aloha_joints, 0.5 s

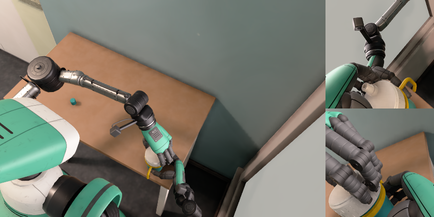R joints -48 45 54 134 131 -49 5, 361 -258 887, 1 93 -36, 100 -1 0, 57, tips 15 9 125, 21 81 126, 4 81 125, -12 79 122, -28 77 109. L joints 119 -4 -85 84 115 -60 -21, 358 -249 955, 0 0 -100, 30 96 0, 67, tips 15 -8 125, 21 -90 125, 3 -90 125, -13 -85 122, -26 -82 111. Torso joints 140. Base. Camera 39 -400 1856, 47 20 -86, 48 -88 5
[2.072, -0.068, -1.484, 1.460, 2.015, -1.054, -0.372, 0.70, 0.015, -0.008, 0.125, 0.021, -0.090, 0.125, 0.003, -0.090, 0.125, -0.013, -0.085, 0.122, -0.026, -0.082, 0.111, -0.831, 0.789, 0.950, 2.345, 2.290, -0.852, 0.089, 0.59, 0.015, 0.009, 0.125, 0.021, 0.081, 0.126, 0.004, 0.081, 0.125, -0.012, 0.079, 0.122, -0.028, 0.077, 0.109, 0.140, 0.000, 0.000, 0.000]

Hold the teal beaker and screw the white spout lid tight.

[2.045, -0.278, -1.477, 1.055, 2.315, -1.434, -1.156, 0.54, 0.017, -0.031, 0.122, 0.020, -0.071, 0.124, 0.004, -0.081, 0.125, -0.013, -0.084, 0.122, -0.027, -0.085, 0.109, -0.831, 0.791, 0.955, 2.344, 2.293, -0.854, 0.094, 0.44, 0.018, 0.051, 0.115, 0.021, 0.059, 0.122, 0.004, 0.068, 0.123, -0.012, 0.073, 0.121, -0.028, 0.077, 0.109, 0.139, 0.000, 0.000, 0.000]
